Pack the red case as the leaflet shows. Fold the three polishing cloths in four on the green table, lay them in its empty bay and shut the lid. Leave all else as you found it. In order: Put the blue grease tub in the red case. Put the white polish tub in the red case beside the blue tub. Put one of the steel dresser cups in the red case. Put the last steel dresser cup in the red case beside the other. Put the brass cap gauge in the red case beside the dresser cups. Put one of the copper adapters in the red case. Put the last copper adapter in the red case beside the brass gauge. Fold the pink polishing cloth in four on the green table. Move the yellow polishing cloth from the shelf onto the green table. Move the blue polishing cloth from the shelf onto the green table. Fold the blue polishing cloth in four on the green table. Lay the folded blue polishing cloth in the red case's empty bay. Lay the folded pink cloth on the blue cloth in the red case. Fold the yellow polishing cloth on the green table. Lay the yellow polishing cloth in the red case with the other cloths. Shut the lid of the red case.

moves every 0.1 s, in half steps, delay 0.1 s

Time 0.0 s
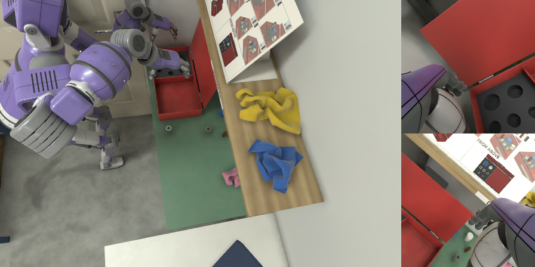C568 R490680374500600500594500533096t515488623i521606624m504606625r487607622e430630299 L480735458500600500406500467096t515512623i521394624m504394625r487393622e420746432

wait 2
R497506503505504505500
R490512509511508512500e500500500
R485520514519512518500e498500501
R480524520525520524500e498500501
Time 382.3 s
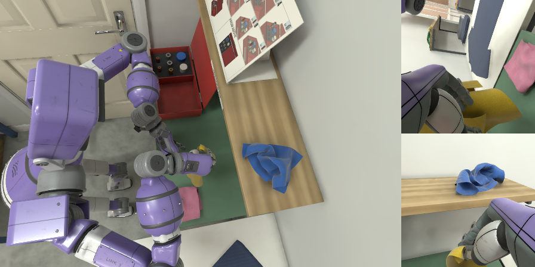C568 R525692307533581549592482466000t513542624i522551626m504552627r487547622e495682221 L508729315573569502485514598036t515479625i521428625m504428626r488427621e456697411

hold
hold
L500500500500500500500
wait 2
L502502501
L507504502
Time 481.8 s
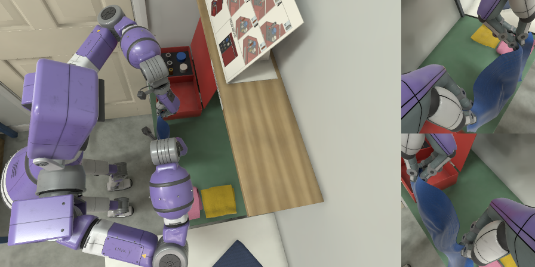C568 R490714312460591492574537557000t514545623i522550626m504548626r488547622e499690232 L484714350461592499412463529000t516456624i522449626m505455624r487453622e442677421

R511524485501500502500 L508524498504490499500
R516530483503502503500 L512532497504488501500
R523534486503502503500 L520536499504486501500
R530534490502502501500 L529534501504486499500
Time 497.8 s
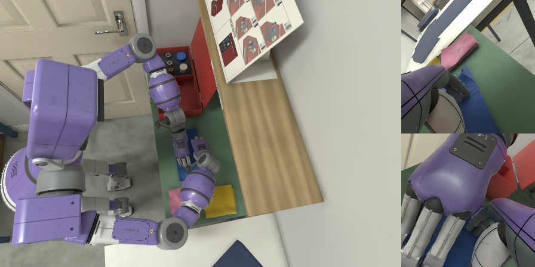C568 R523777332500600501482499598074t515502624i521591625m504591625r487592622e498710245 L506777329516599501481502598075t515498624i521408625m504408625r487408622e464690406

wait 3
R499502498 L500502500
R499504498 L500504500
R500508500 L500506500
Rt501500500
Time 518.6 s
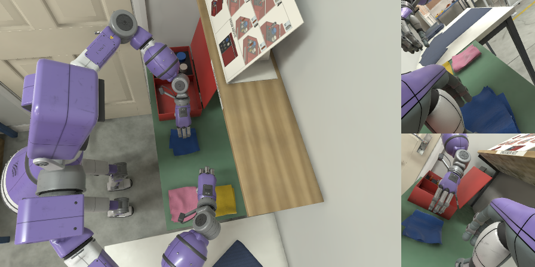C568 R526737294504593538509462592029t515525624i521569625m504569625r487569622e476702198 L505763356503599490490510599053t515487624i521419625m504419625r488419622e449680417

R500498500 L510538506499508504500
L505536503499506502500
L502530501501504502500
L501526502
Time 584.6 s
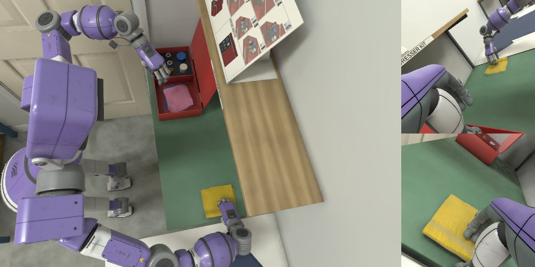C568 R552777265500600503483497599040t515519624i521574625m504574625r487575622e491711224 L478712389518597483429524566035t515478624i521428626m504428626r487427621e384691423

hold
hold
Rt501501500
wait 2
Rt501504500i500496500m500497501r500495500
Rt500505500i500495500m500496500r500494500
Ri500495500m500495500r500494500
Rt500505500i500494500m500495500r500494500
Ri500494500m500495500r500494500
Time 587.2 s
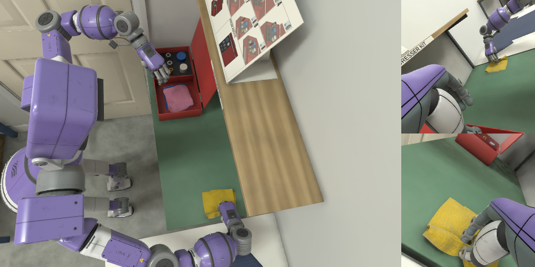C568 R552776265500600503483497599000t517544623i524555625m503552625r487549622e491711224 L478712389518597483429524566035t515478624i521428626m504428626r487427621e384691423

hold
R500508500i497479490
Ri499478489m502489495r500499500
R500508500
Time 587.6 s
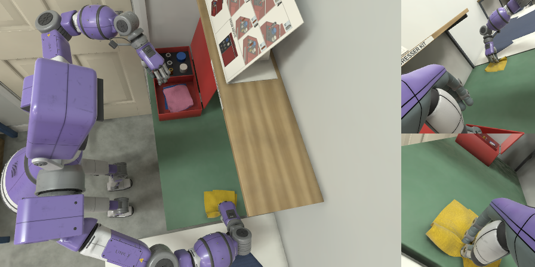C568 R552776265500600503483497599000t516545623i522555625m502550624r487549622e491711225 L478712389518597483429524566035t515478624i521428626m504428626r487427621e384691423

Rt505535479
R498510499
hold
Ri497477489r500499500
Rt505535479
R498508499
Rt505536479m503490495
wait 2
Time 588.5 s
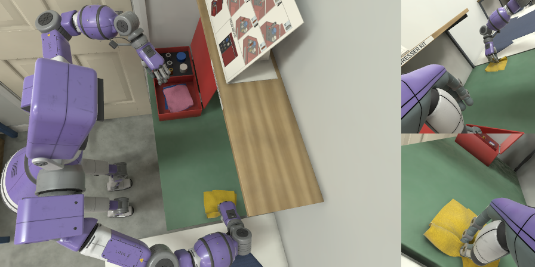C568 R552776265500600503484497599000t516545623i523555625m502549625r487547622e491711224 L478712389518597483429524566035t515478624i521428626m504428626r487427621e384691423

hold
Rt504536478
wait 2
R498506501
R499502502
R497494505
R497486505
R498478507
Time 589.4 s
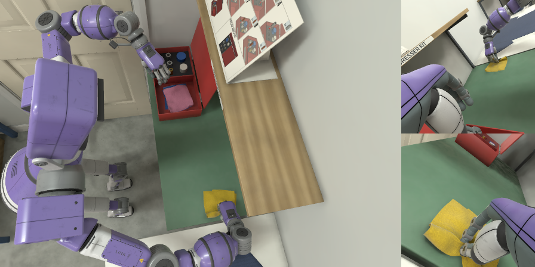C568 R552775266500600503483497599000t516546623i523556625m502548624r487547622e491711223 L478712389518597483429524566035t515478624i521428626m504428626r487427621e384691423

R496476507
R496476507
R498476507
R498478509499500502500
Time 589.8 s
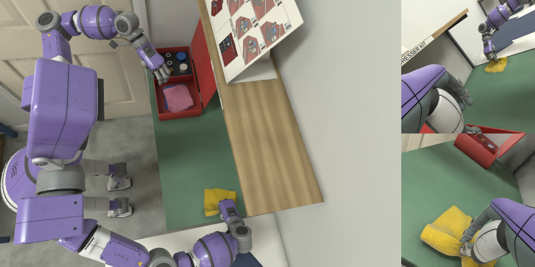C568 R551770267500600502483498599000t516546623i523556625m502548624r487547622e491709221 L478712389518597483429524566035t515478624i521428626m504428626r487427621e384691423

R498480507
R500484506
R499490502
R499496502
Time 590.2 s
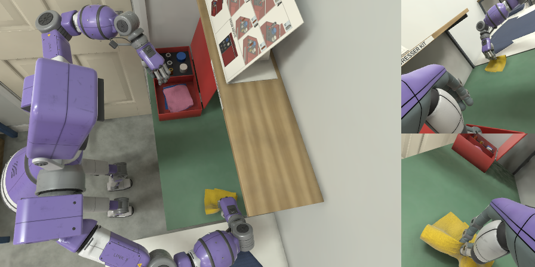C568 R550766269499600502483498599000t516546623i523556625m502548624r487547622e491707221 L478712389518597483429524566035t515478624i521428626m504428626r487427621e384691423

R500498500
hold
hold
R499496502
R495492505502502499500
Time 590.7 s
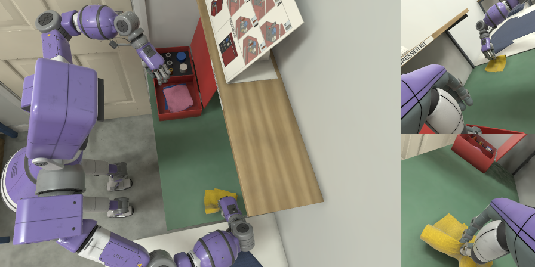C568 R550766269499600502483498599000t516546623i523556625m502548624r487547622e491707221 L478712389518597483429524566035t515478624i521428626m504428626r487427621e384691423

R490484509
R487478514502502499500
R486474516502502499500
R484474517502502501500
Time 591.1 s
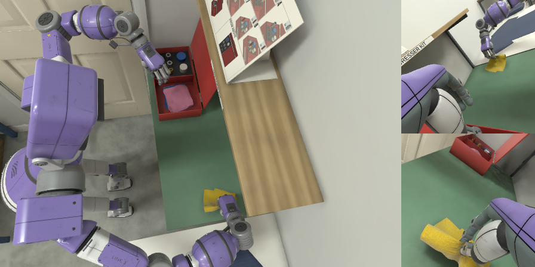C568 R548762271499600503485497599000t516546623i523556625m502548624r487547622e489706217 L478712389518597483429524566035t515478624i521428626m504428626r487427621e384691423

R484474517504502501500
R484474517504504499500e493486481
R481474515502504499500
R475472517504504501500
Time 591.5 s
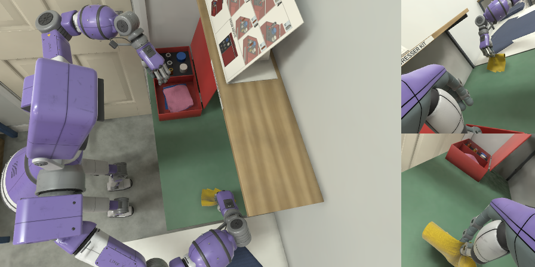C568 R545756275500600505487495599000t516546623i523556625m502548624r487547622e488704213 L478712389518597483429524566035t515478624i521428626m504428626r487427621e384691423

R469474516504508501500
R467474517504510501500
R463474518504510501500
R463476518502510501500
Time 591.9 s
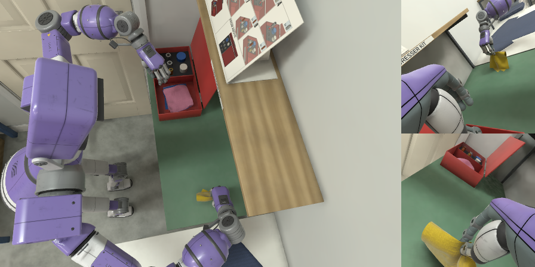C568 R537750279500600508494492599000t516546623i523556626m502548624r487547622e484703207 L478712389518597483429524566035t515478624i521428626m504428626r487427621e384691423

R462478520502510501500
R459482525502512501500
R455488526502514499500
R453492527502514499500
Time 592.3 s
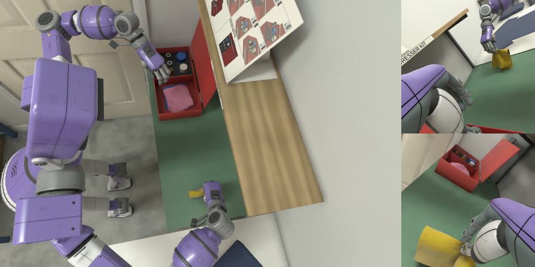C568 R530746284500600509501491600000t516546623i523556626m502548624r487547622e480701203 L478712389518597483429524566035t515478624i521428626m504428626r487427621e384691423

R454494529501514502500
R459496525501512502500
R470496520502508499500e496490491
R480498511502506499500
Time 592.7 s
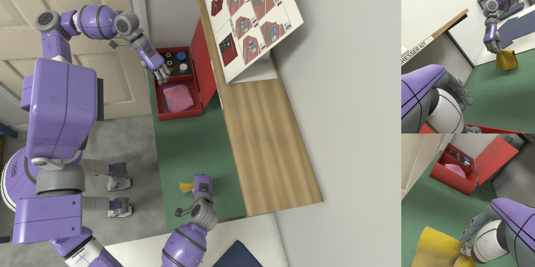C568 R520745290501600509511491599000t516546623i523556626m502548624r487547622e478700200 L478712389518597483429524566035t515478624i521428626m504428626r487427621e384691423

Rm503491495
R497500503
hold
R500500500i496476488m502490494
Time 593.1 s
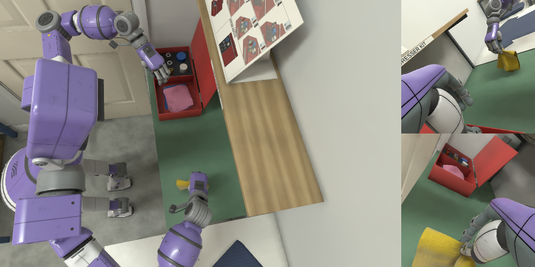C568 R519745291502600510513490599000t517546623i523556626m503548625r487547622e478699200 L478712389518597483429524566035t515478624i521428626m504428626r487427621e384691423

hold
hold
hold
hold
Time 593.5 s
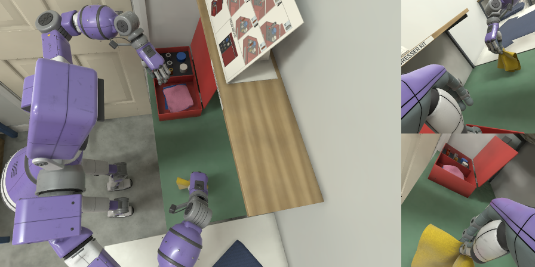C568 R519745291502600510513490599000t518547623i523556626m506549625r487547622e478699199 L478712389518597483429524566035t515478624i521428626m504428626r487427621e384691423

hold
hold
hold
hold
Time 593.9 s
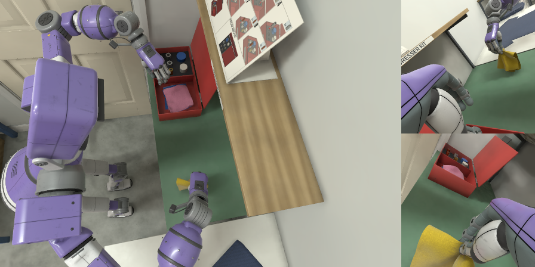C568 R519745291502600510513490599000t518547623i523556626m506549625r487547622e478699199 L478712389518597483429524566035t515478624i521428626m504428626r487427621e384691423

hold
hold
hold
hold
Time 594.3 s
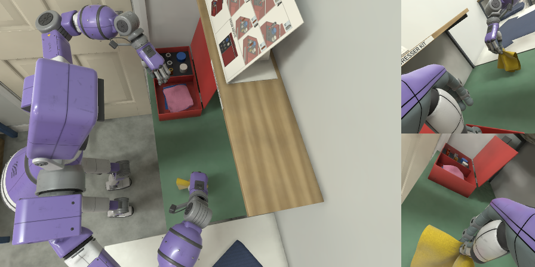C568 R519745291502600510513490599000t518547623i523556626m506549625r487547622e478699199 L478712389518597483429524566035t515478624i521428626m504428626r487427621e384691423

hold
B500501504
B501504516
R501500502498500501500 B501509533
B501513549
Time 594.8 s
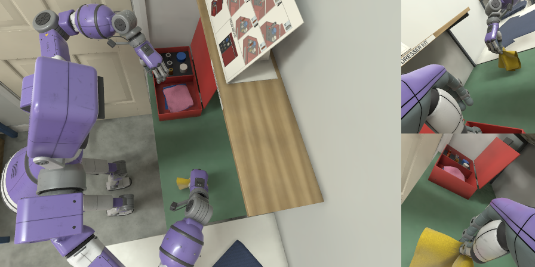C568 R519745298501600509508491599000t518547623i523556626m506549625r487547622e483699205 L474712394518597485425524562035t515478624i521428626m504428626r487427621e378691424

B501516559
B502517564
B502516561
R499500498 B501514553
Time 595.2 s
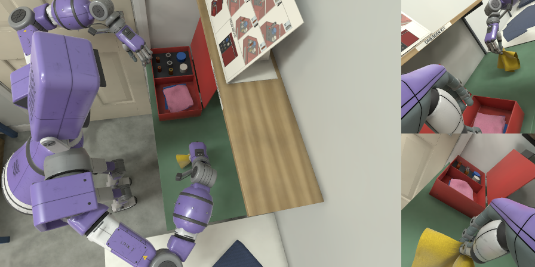C568 R516745330499600509488491599000t518547623i523556626m506549625r487547622e498699229 L452712415521597488414524546035t515478624i521428626m504428626r487427621e355691424

B501510539
B501505520
hold
hold
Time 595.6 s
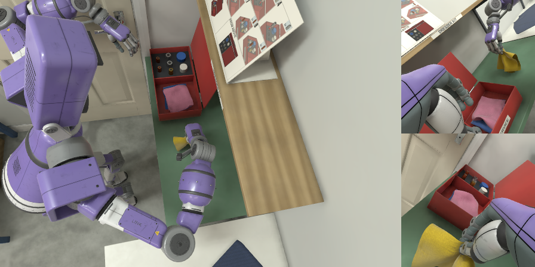C568 R514745338499600509483491598000t518547623i523556626m506549625r487547622e503699239 L446712419522597489412524541035t515478624i521428626m504428626r487427621e346691424

hold
hold
hold
hold
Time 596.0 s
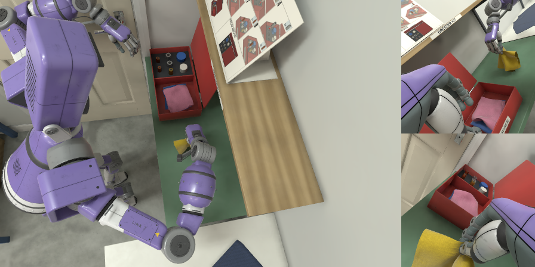C568 R514745338499600509483491598000t518547623i523556626m506549625r487547622e503699239 L446712419522597490412524541035t515478624i521428626m504428626r487427621e346691424

hold
hold
hold
hold
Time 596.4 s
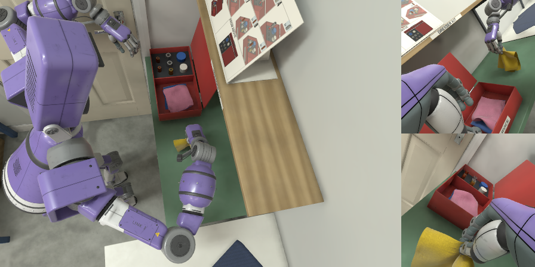C568 R514745338499600509483491598000t518547623i523556626m506549625r487547622e503699239 L446712419522597490412524541035t515478624i521428626m504428626r487427621e346691424

hold
hold
hold
hold
